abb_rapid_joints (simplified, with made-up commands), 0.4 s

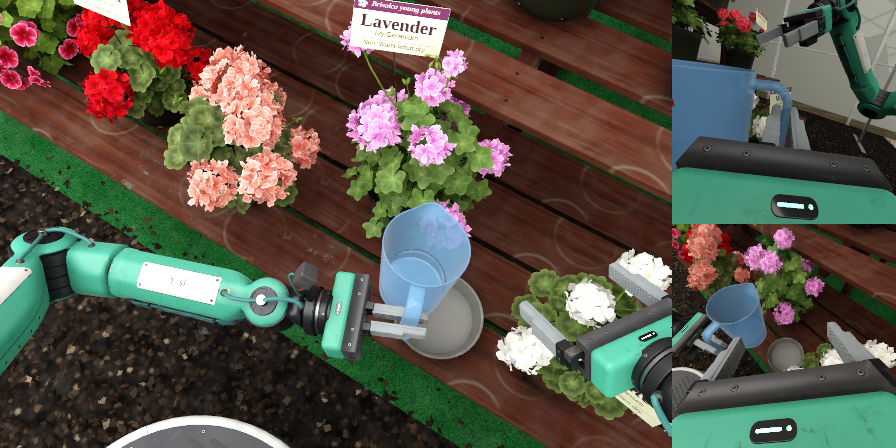R joints 46 51 -21 112 -95 75 -13, 613 -249 746, 48 64 -60, 81 -58 3, 110. L joints 42 29 -69 113 -51 -4 -77, 514 -113 637, 36 -92 18, -93 -35 6, 10. Torso joints 255. Camera 317 -102 1348, 34 21 -92, 53 -85 0
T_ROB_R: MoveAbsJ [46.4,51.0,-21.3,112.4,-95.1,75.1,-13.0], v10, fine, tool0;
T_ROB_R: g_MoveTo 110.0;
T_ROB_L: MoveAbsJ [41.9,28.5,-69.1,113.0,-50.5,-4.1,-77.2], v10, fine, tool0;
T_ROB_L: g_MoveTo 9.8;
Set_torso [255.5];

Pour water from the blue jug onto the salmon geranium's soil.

T_ROB_L: MoveAbsJ [56.1,38.9,-72.0,121.6,-39.5,-5.3,-68.9], v300, fine, tool0;
T_ROB_L: g_MoveTo 0.0;
